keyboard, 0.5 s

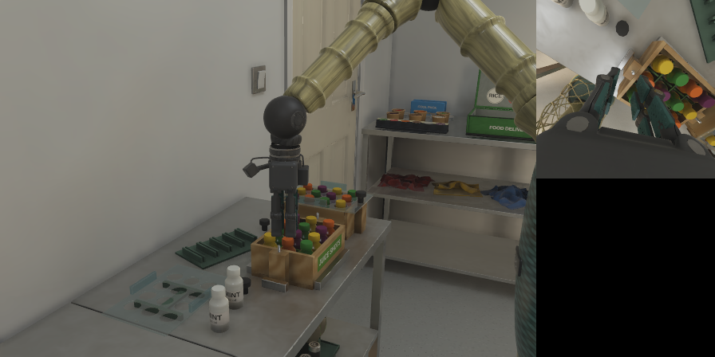R 30 430 1033, 0 100 -2, 15 2 99, 30. Base. Camera 1399, 0 30 95, 100 1 0

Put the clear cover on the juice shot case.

> a61 s35 q21 j1
